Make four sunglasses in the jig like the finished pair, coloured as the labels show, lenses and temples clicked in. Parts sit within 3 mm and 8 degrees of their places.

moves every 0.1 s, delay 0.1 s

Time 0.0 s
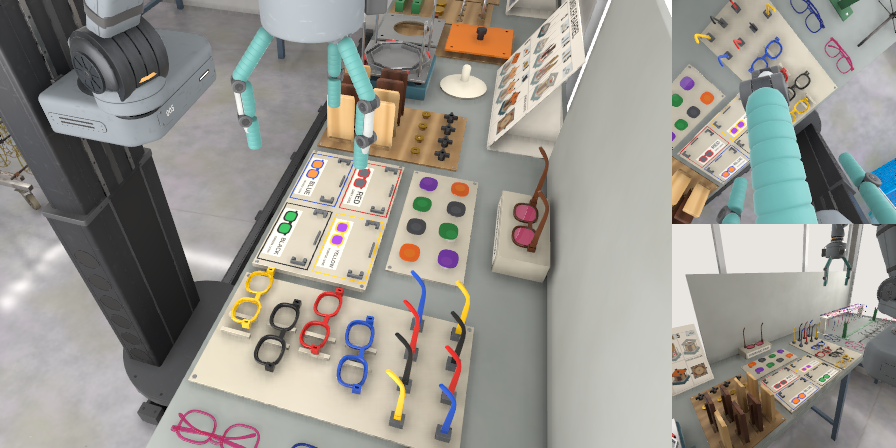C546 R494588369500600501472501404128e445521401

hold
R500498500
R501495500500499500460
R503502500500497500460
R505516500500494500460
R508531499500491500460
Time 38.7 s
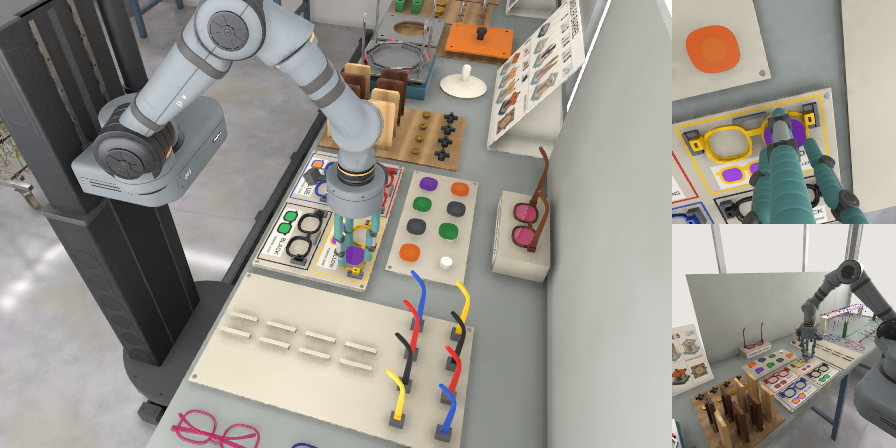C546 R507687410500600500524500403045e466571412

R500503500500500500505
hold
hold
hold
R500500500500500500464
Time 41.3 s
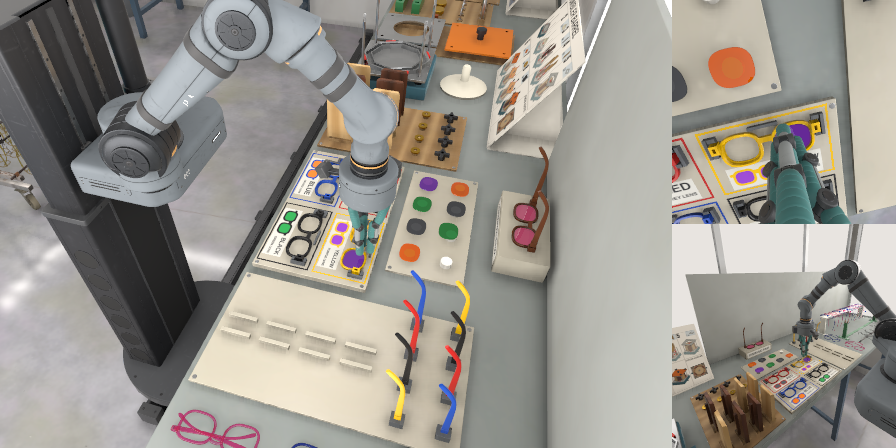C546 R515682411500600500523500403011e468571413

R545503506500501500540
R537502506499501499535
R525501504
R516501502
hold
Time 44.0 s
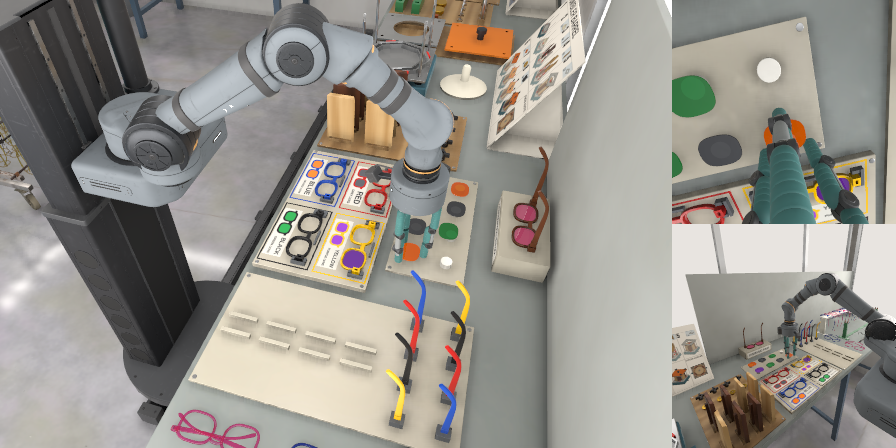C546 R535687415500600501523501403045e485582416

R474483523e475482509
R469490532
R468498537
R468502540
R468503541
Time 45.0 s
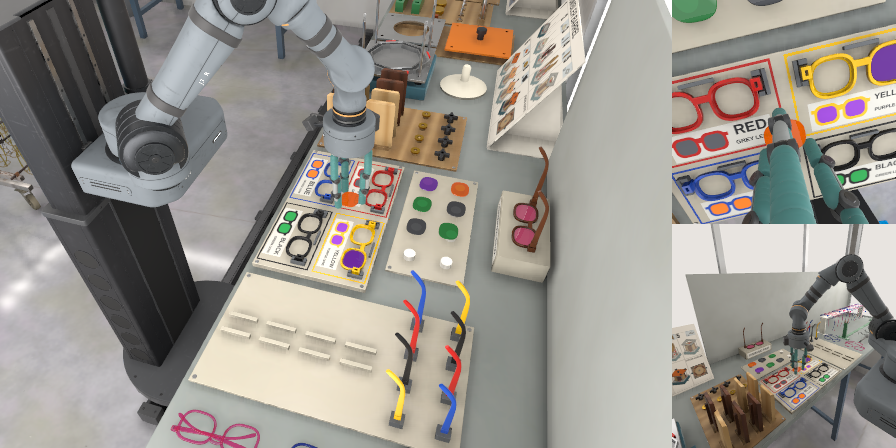C546 R504683450501600500523500403045e465567434

R478502529
R485501520
R491501512
R495500506
R498500503
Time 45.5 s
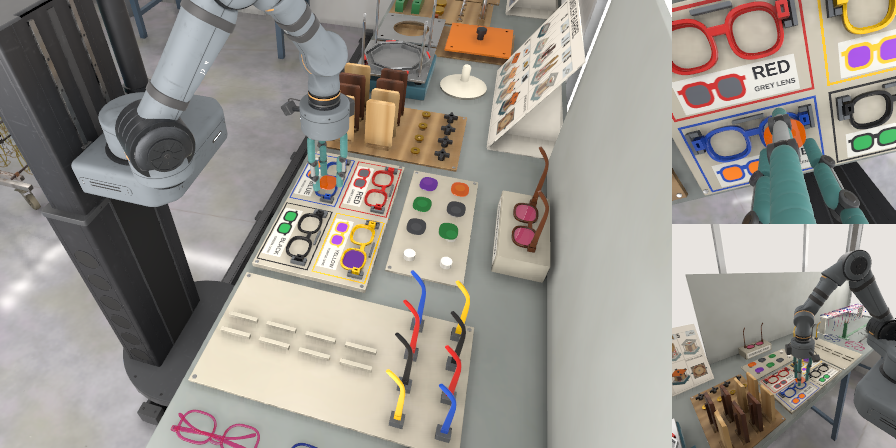C546 R493684463500600500523500403045e460566441

hold
hold
hold
R500504500
R500508500
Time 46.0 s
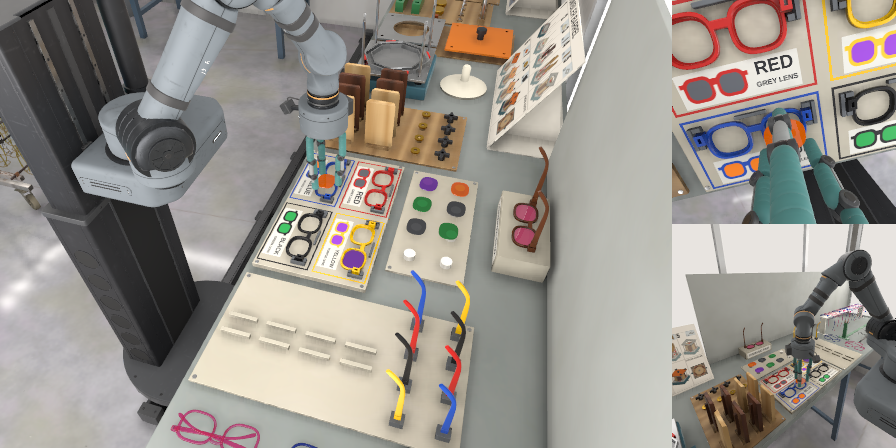C546 R493684464500600500523500403045e460566442

R500509500
R500508500
R500505500
R500503500500500500505
hold
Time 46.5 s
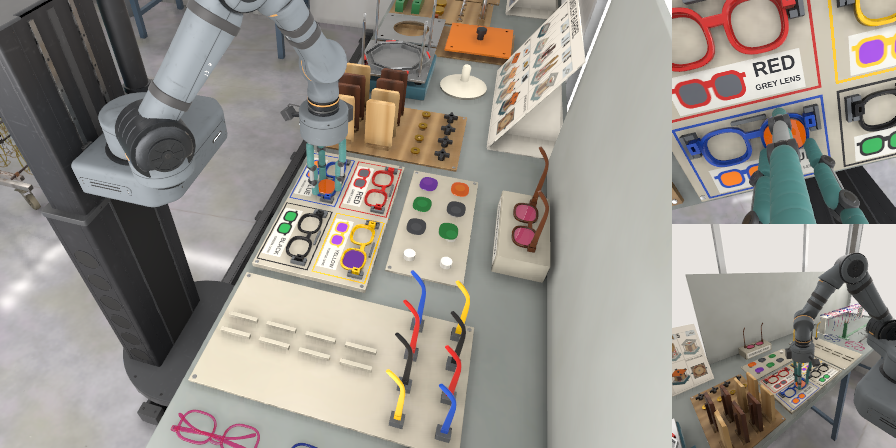C546 R493688464500600500523500403045e462568443

hold
hold
R500500500500500500464
hold
R500499500500500500460
R500499500500500500464
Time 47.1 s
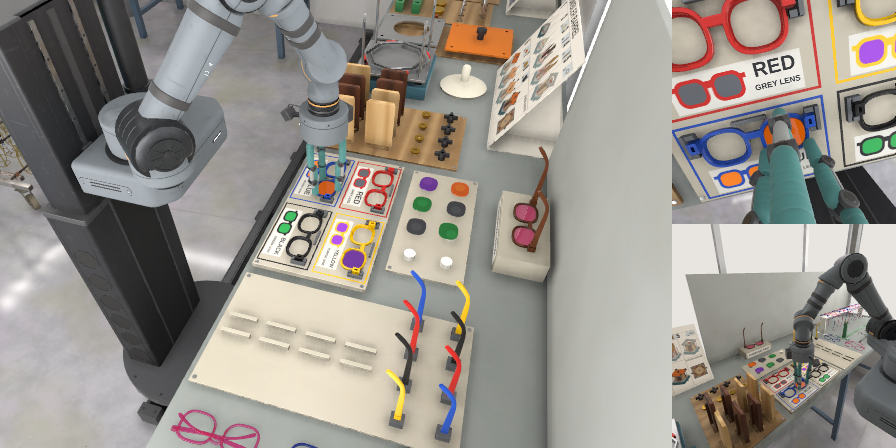C546 R493688464500600500523500403041e462568443

R500500500
hold
hold
hold
hold
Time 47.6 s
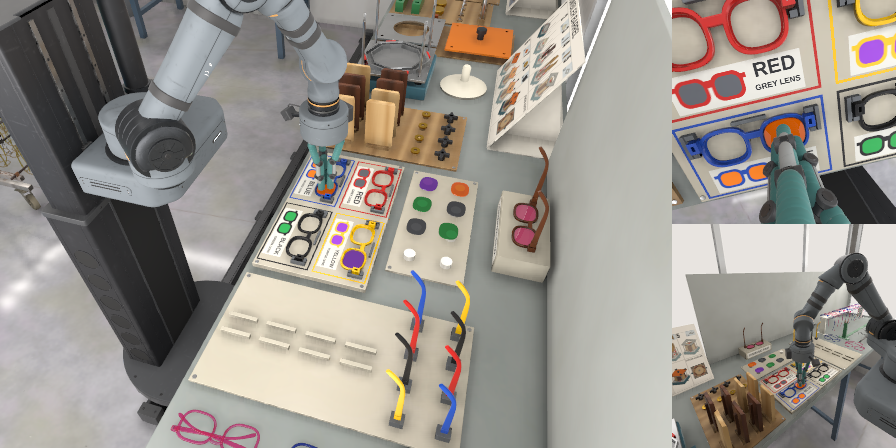C546 R493688464500600500523500403008e462568443

R500504500
R500508500
R500508500
R500509500
R500510500
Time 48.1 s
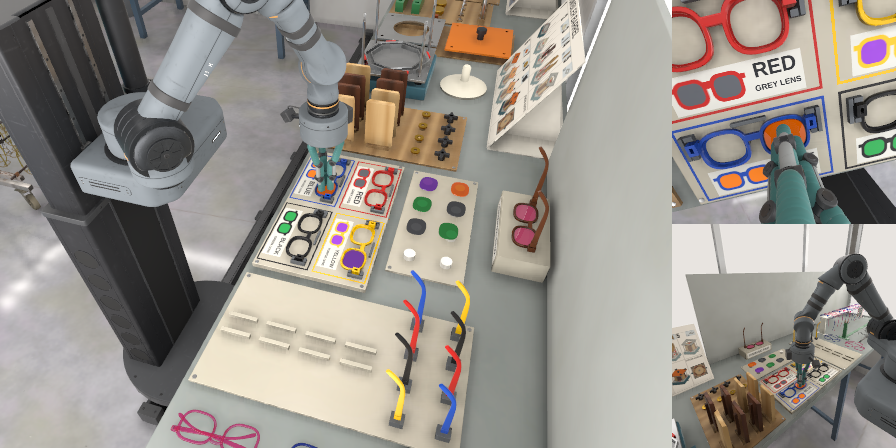C546 R493689464500600500523500403008e463569443

hold
hold
R501495499
R504483498
R516479496
R529483492500501500540
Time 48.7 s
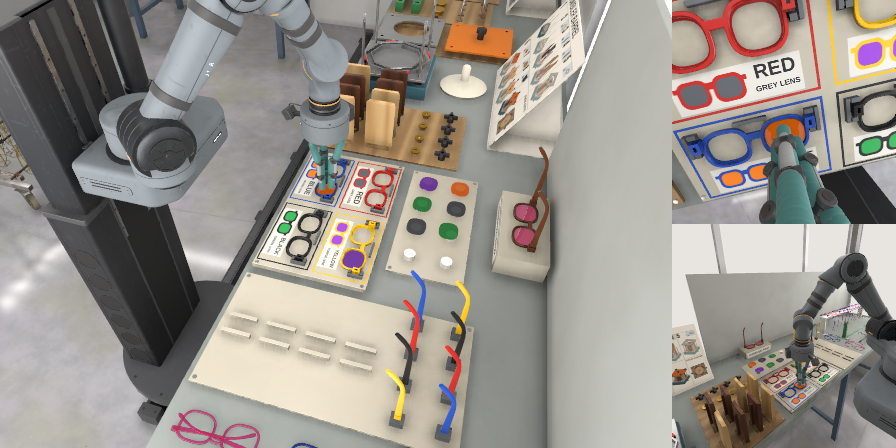C546 R493686464500600500523500403008e462567442

R543493489500501500540
R551500487500501500540
R552503486499502500540
R551503486499502499536e530520497
R552503486
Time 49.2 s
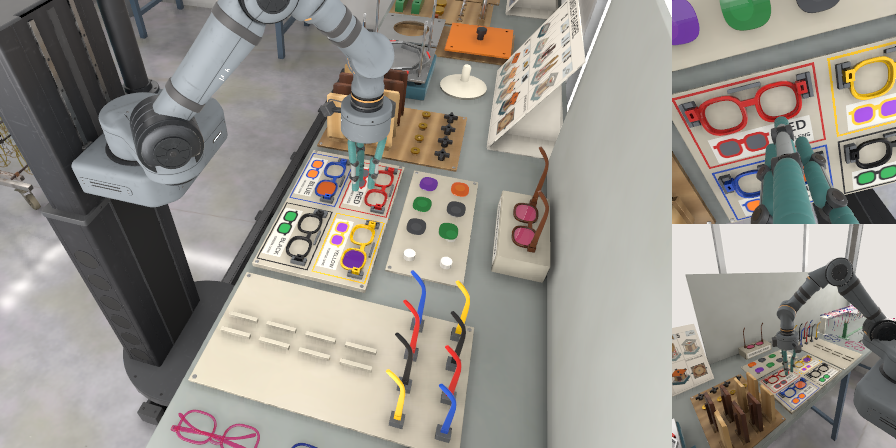C546 R516682458499600500521500402029e474571440

R551503486500501499500
R547503488
R540502490499501499500
R528501493499501499500
R516501496
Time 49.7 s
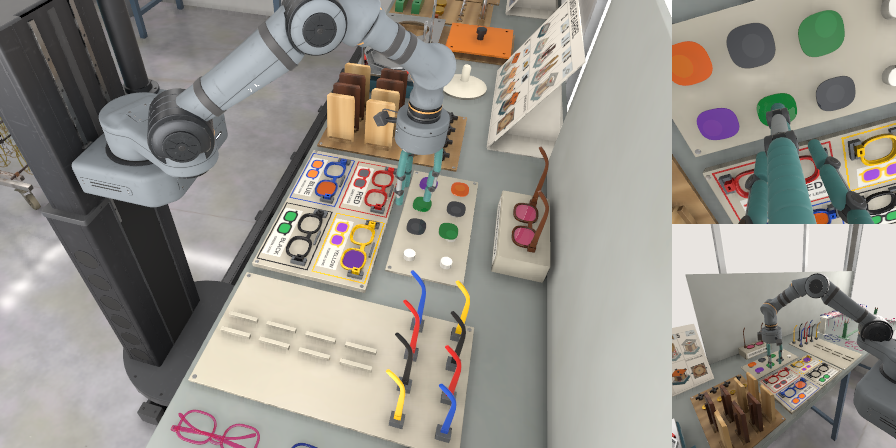C546 R542683451498600500519500402057e492583439

R507501498
R502500499
hold
hold
R500504500
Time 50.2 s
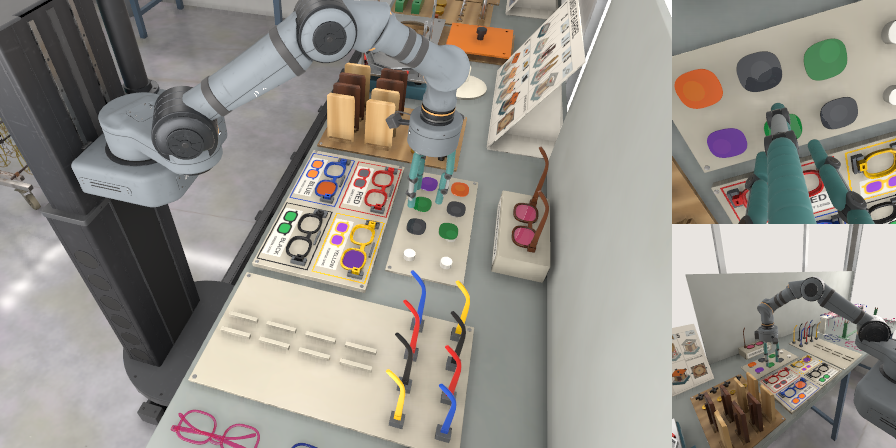C546 R547684450499600500518500402057e495586439

R500508500
R500510500501500499500
R500508501
R500505500
R500504501
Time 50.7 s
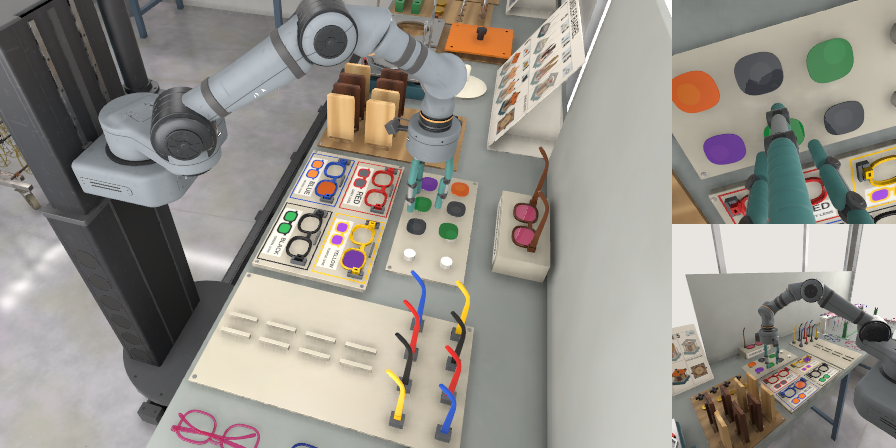C546 R547687450500600500518500402057e495587439

hold
hold
R500500499500500500486
hold
R500500500
